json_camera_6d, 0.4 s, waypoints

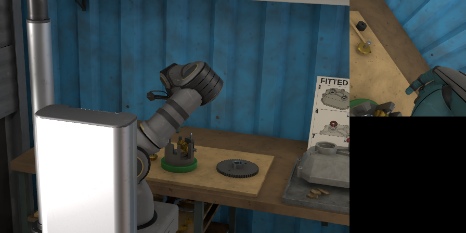R 16 35 1905, 6 97 23, 22 -24 94, 33, tips 13 8 104, 13 70 105, 6 36 62. Base. Camera 760, 2 -95 -31
{"arm": {"position": [0.016, 0.035, 1.905], "rotation": [-0.973, 0.003, 0.232, 0.224, -0.242, 0.944], "gripper": 0.033, "thumb": [0.013, 0.008, 0.104], "index": [0.013, 0.070, 0.105], "middle": [0.006, 0.036, 0.062]}, "base": [0.000, 0.000, 0.000]}

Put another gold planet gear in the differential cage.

{"arm": {"position": [-0.067, 0.061, 1.926], "rotation": [-0.877, 0.480, 0.012, 0.056, 0.079, 0.995], "gripper": 0.033, "thumb": [0.013, 0.008, 0.104], "index": [0.013, 0.070, 0.105], "middle": [0.006, 0.037, 0.061]}, "base": [0.000, 0.000, 0.000]}
